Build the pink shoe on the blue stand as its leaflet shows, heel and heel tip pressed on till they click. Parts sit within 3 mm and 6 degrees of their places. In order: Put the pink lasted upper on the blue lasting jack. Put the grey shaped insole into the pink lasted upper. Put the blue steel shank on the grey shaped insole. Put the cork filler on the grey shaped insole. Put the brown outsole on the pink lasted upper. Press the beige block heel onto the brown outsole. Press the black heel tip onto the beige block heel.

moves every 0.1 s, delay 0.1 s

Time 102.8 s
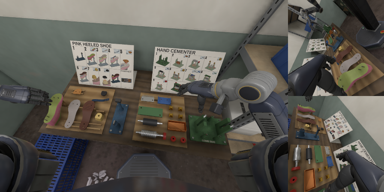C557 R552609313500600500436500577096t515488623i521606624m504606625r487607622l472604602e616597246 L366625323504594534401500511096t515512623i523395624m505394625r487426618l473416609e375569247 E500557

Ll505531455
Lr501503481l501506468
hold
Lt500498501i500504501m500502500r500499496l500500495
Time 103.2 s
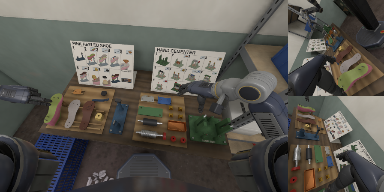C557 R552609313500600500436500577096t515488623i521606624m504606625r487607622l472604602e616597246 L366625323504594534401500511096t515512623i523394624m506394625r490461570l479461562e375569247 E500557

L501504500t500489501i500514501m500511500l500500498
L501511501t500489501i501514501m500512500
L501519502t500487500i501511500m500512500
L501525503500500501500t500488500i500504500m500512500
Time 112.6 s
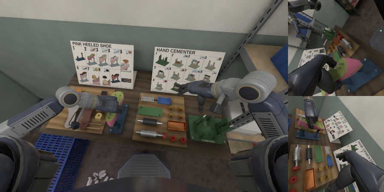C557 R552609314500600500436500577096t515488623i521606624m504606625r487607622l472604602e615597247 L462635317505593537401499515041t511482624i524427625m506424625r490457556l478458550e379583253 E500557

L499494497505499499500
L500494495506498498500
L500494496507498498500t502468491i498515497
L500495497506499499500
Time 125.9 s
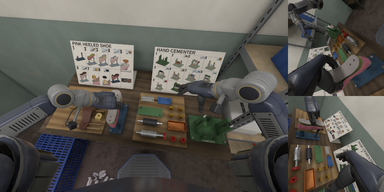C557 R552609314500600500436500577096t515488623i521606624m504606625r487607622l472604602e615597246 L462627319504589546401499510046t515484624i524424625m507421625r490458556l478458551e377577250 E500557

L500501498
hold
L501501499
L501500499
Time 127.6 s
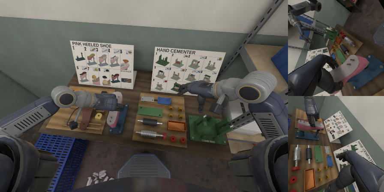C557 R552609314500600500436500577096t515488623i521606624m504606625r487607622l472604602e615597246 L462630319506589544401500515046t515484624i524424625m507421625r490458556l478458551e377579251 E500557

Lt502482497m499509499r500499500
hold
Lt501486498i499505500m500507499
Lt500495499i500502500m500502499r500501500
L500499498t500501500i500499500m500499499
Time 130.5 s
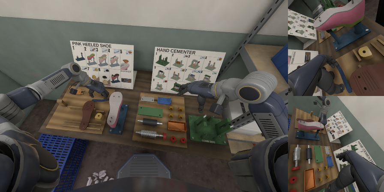C557 R552609313500600500436500577096t515488623i521606624m504606625r487607622l472604602e615597246 L427658351478597500403478498061t515491624i524416625m506415625r490460566l479461560e390578285 E500557

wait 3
L500501499t500492500i500509500m500508500
L500502499t500488500i500512500m500512500
L500503499t500488500i500512500m500512500
L500503499t500490500i500512500m500512500
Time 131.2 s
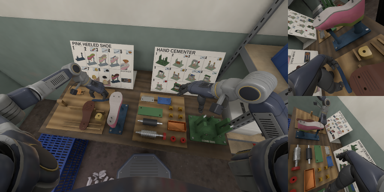C557 R552609313500600500436500577096t515488623i521606624m504606625r487607622l472604602e615597246 L427658351478597500403478498043t515483625i524425625m506424625r490460566l479461560e390578285 E500557

L500503499t500490500i500512500m500512500
L500502498t499490500i500513500m500512500
L500502498t499489500i500506500m500505500
L500503499t500496500i500505500m500505500
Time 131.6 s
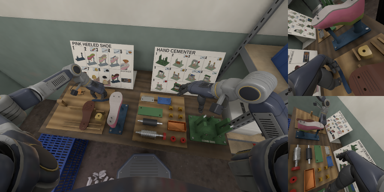C557 R552609313500600500436500577096t515488623i521606624m504606625r487607622l472604602e615597246 L427660351478597500403478498016t515471625i524440626m506439625r490460566l479461560e391579285 E500557

L500503499t500495500
L500503499t500497499i499503499m500503499
L499503499t501491497i499505498m500505498r500500498l500499498
L500502499t500499500i500499500m500501500r499500500l500499500
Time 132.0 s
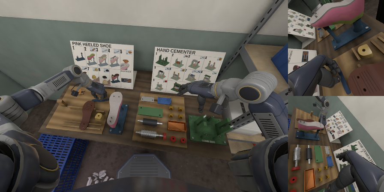C557 R552609313500600500436500577096t515488623i521606624m504606625r487607622l472604602e615597246 L427662351478597500403478498006t515464624i524444625m506443625r490460566l479461560e391580285 E500557

L500502499i500498501m500499501r500500501
L500503499r500500501l500500501
L500503499
L500502499
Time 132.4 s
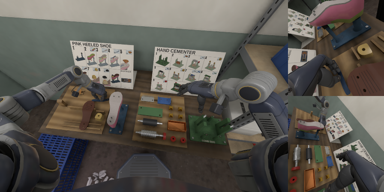C557 R552609313500600500436500577096t515488623i521606624m504606625r487607622l472604602e615597246 L427663351478597500403478498006t515464624i523443626m506443625r490460566l479460560e391581285 E500557

L500502498
L500503498
hold
hold
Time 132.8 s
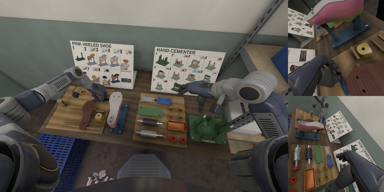C557 R552609313500600500436500577096t515488623i521606624m504606625r487607622l472604602e615597246 L427664351478597500403478498006t515464624i523443626m506443625r490460566l479460560e392582285 E500557

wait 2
L500500499
L500501499
L500502499
hold
L500500500
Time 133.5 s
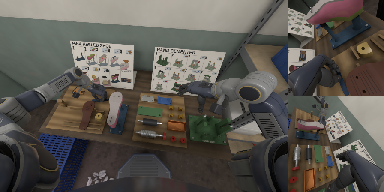C557 R552609313500600500436500577096t515488623i521606624m504606625r487607622l472604602e615597246 L427665351478597500403478498006t515464624i523443626m506443625r490460566l479460560e392582285 E500557

L500500500
L499501499
L498501499
L496500499
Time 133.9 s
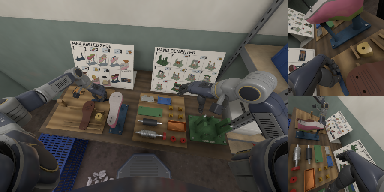C557 R552609313500600500436500577096t515488623i521606624m504606625r487607622l472604602e615597246 L426665351478597500403478498006t515464624i523443626m506443625r490460566l479460560e392582285 E500557

L494501499
L492501500i501499500
L491501500
L489501500
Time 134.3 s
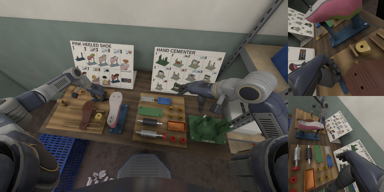C557 R552609313500600500436500577096t515488623i521606624m504606625r487607622l472604602e615597246 L424666351478597500403478498006t515464625i523443625m506443625r490460566l479460560e392583285 E500557

L488501500
L487501500
L485502500
L484502500
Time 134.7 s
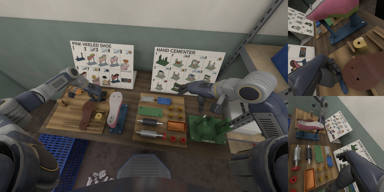C557 R552609313500600500436500577096t515488623i521606624m504606625r487607622l472604602e615597246 L420666352478598500402478498006t515464625i524443625m506443625r490460566l479460560e392583285 E500557

L484501500i500499500
L483502500
L483502500
L483501500
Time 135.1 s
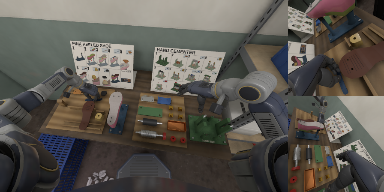C557 R552609313500600500436500577096t515488623i521606624m504606625r487607622l472604602e615597246 L413666352478598500402478498006t515464625i524443625m506443625r490460566l479460560e392583285 E500557

L483501500i500499501
L483502501
L483502501
L483502500
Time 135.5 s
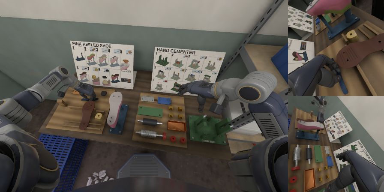C557 R552609313500600500436500577096t515488623i521606624m504606625r487607622l472604602e615597246 L406666353478598500402478498006t515464625i524443625m506443625r490460566l479460560e392583285 E500557

L484502500
L485502500i500498501
L486502500
L487502500
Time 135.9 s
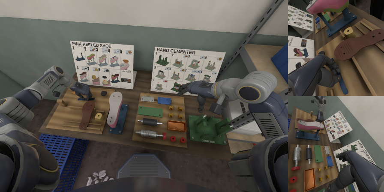C557 R552609313500600500436500577096t515488623i521606624m504606625r487607622l472604602e615597246 L400666353478598500402478498006t515464625i524443625m506443625r490460566l479460560e393583286 E500557

L488502500
L489502500
L490502500
L492502500
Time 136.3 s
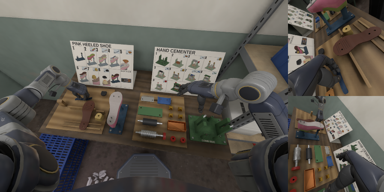C557 R552609313500600500436500577096t515488623i521606624m504606625r487607622l472604602e615597246 L396665354478598500402478498006t515464625i523443626m506443625r490460566l479460560e394583288 E500557

L494502499i500499500
hold
L497502499i501499500
hold
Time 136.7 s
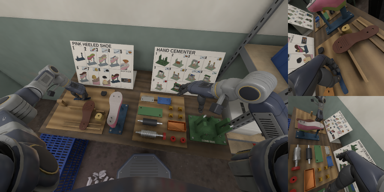C557 R552609313500600500436500577096t515488623i521606624m504606625r487607622l472604602e615597246 L393665354478598500402478498007t515464625i523443626m506443625r490460566l479460560e395583288 E500557

hold
hold
L499493498t500508500i501489500m500492500
L499484498t500516500i500479499m500483500
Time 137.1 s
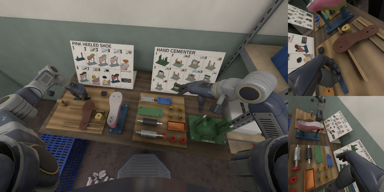C557 R552609313500600500436500577096t515488623i521606624m504606625r487607622l472604602e615597246 L393665354478598500403478498007t515464625i524442625m506442625r490460566l479460560e395583289 E500557

L500474499t500515500i499484499
L501470499i499493500
L500476499
L501485499
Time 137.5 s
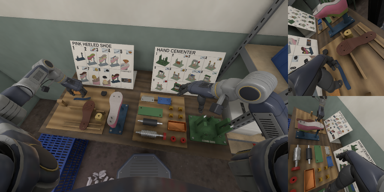C557 R552609313500600500436500577096t515488623i521606624m504606625r487607622l472604602e616597246 L393656354478597500403478498039t515479625i524424625m506426625r490460566l479460560e391579285 E500557

L501492500i500501500
L500496499
L500498499
hold
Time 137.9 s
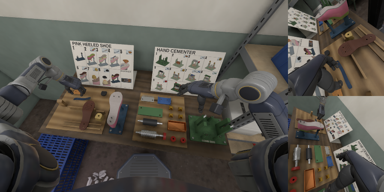C557 R552609313500600500436500577096t515488623i521606624m504606625r487607622l472604602e616597246 L393652354478597500403478498040t515481625i524426625m506426625r490460566l479460560e389577284 E500557

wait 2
Lt500503500i499495501m500504498
Lt500513501i497485502m499517487
Lt500523500i495476500m499529467
Lt500526498i494476497m500524459
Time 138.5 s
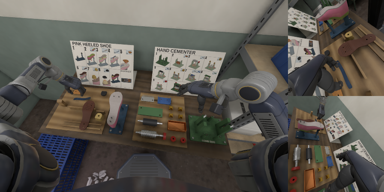C557 R552609313500600500436500577096t515488623i521606624m504606625r487607622l472604602e615597246 L393652354478597500403478498044t515485625i523419627m506433621r490460566l479460560e389577285 E500557

Lt501519498i495484497m501511466
Lm501502486
Li498498499m500501494
Lt500501500i499500500m500500496
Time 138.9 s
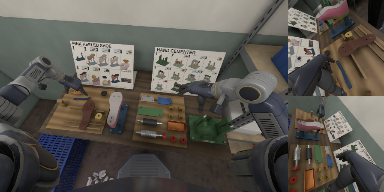C557 R552609313500600500436500577096t515488623i521606624m504606625r487607622l472604602e615597246 L393652354478597500403478498071t515511623i516394624m506456578r490460566l479460560e389577285 E500557

hold
L500499498500498500500t500488501i500514502
L499499498500494499500i500513502e498498498
L498500497500488498500t500486501i500512500
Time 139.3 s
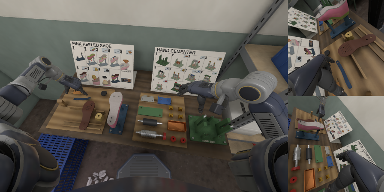C557 R552609313500600500436500577096t515488623i521606624m504606625r487607622l472604602e615597246 L393652354478597500403478497072t515512623i515395624m506456574r490460566l479460560e389577284 E500557

L497500497501483498500i500511489
L496501496502479497500t500497497i500512485
L496501496502474497500t500494493i501510484
L497501497503472497500t500489485i501510492e489505474
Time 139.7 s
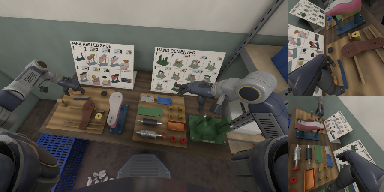C557 R552609313500600500436500577096t515488623i521606624m504606625r487607622l472604602e615597246 L392652353482598496406481473044t515496624i515418616m506456574r490460566l479460560e386579278 E500557

L498501497503471497500t500490485i501510497
L498502497503471497500t501490489i501506500
L498502497504471497500t501490495i501505500e493505473
L498501497505471498500t501490498
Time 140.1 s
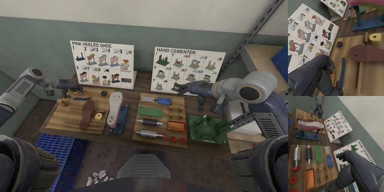C557 R552609313500600500436500577096t515488623i521606624m504606625r487607622l472604602e616597246 L391653352488599493423486438027t516485609i517429608m506456574r490460566l479460560e382581266 E500557

L498502496504471499500t500500499i500503499
L498503496504471499500t500503500i500501500e495498480
L498503497505472499500t500499500e495494484
L499503498504474500500
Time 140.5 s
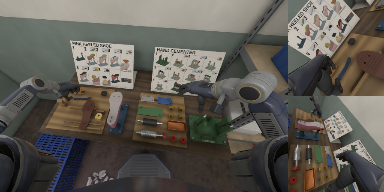C557 R552609313500600500436500577096t515488623i521606624m504606625r487607622l472604602e616597246 L389654351494600495462493408019t517478606i517433608m506456574r490460566l479460560e379581255 E500557

L500504498503478500500t501495500
L500504499503483500500t500498499i500503498
L500504499502489500500t500498500i500501500
L501503499501495500500t500498499i500503499l500500499
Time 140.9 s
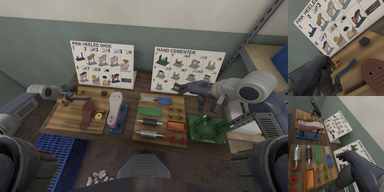C557 R552609313500600500436500577096t515488623i521606624m504606625r487607622l472604602e616597246 L389656351495600499494499400014t517474606i517433608m506456574r490460566l479460560e378580252 E500557

L500503498t500500501i500499501l500501500
L500502499i500499500
L500501499
hold
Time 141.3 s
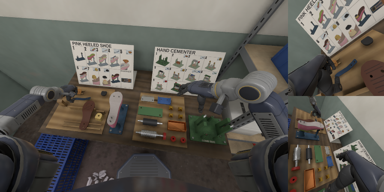C557 R552609313500600500436500577096t515488623i521606624m504606625r487607622l472604602e616597246 L389658351495600500499500400013t517473607i517433608m506456574r490460566l478461560e379582251 E500557

hold
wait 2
L504503502
L509508504
L513514506
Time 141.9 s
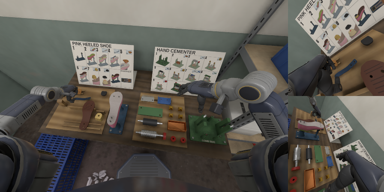C557 R552609314500600500436500577096t515488623i521606624m504606625r487607622l472604602e616597246 L390659351495600500498500400014t517473607i517433608m506456574r490460566l478461560e379582252 E500557

L513519507
L508520505
L503519501e505507507
L501514499
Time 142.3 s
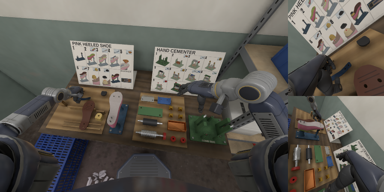C557 R552609313500600500436500577096t515488623i521606624m504606625r487607622l472604602e615597246 L394666354495600499498499400014t517473607i517433608m506456574r490460566l478461560e382588256 E500557

L500508499
L500504499
hold
L501500499
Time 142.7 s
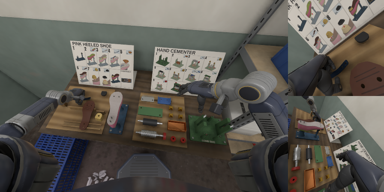C557 R552609313500600500436500577096t515488623i521606624m504606625r487607622l472604602e615597246 L394671354495600500499500400014t517473607i517433607m506456574r490460566l478461560e383589257 E500557

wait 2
Lt500495500i500504501
L501501499
Li501505500
Lt501498499i501505500
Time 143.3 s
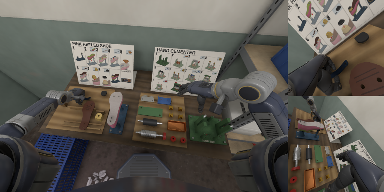C557 R552609313500600500436500577096t515488623i521606624m504606625r487607622l472604602e615597246 L394671354495600500498500400009t517470607i518436608m506456574r490460566l478461560e383589257 E500557

Li500505500
Lt500498500i500504501
Lt500501500i500500501
Lt500498498i500503498m500500499r500500499l501499499
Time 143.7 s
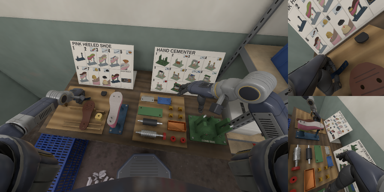C557 R552609313500600500436500577096t515488623i521606624m504606625r487607622l472604602e615597246 L394671354495600500498500400005t518468606i518440608m506456574r490460566l478461560e383589257 E500557

L500501498t501494497i501506497m500500497r500500497l501500497
Lt501490496i502509496l501500497
Lm500500497r500500497l501500497
Li502510496m500500497r500500497l501500497
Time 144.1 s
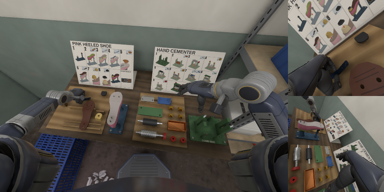C557 R552609313500600500436500577096t515488623i521606624m504606625r487607622l472604602e615597246 L394671354495600500498500400004t518468606i519440608m506456571r490460563l479461557e383589257 E500557

Li501510495m500500497r500500497
Lm500500497r500500497l500500498
hold
L499496499m500500497r500499497l500499498
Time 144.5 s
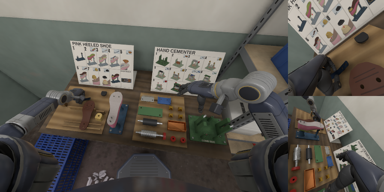C557 R552609314500600500436500577096t515488623i521606624m504606625r487607622l472604602e615597246 L394671354495600500498500400004t517468607i518440608m506456567r490460560l479461554e383589257 E500557

L499487499
L500474500500503500500m500500497
L500462499500508501500m500499498r499499499l500499499
L503454497501514503500
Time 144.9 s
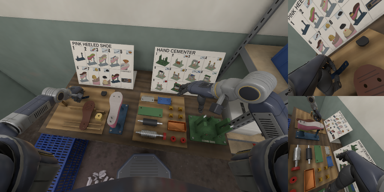C557 R552609313500600500436500577096t515488623i521606624m504606625r487607622l472604602e616597246 L395664354494600500495499400005t518468607i518441608m506456564r490459557l479460552e381586256 E500557

L510449494501521504500e487466494
L518453488501526505500r500499499l500499499e489468491
L527463483502528505500
L534474479503528505500
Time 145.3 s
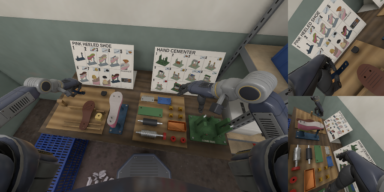C557 R552609313500600500436500577096t515488623i521606624m504606625r487607622l472604602e616597246 L400643350488599505462500407005t518468607i518441608m506455563r490458557l478459551e376573253 E500557

L540482475503528504500
L543486473503528504500e499497490
L543488473504528504500e499497492
L542489473504528503500e500500494
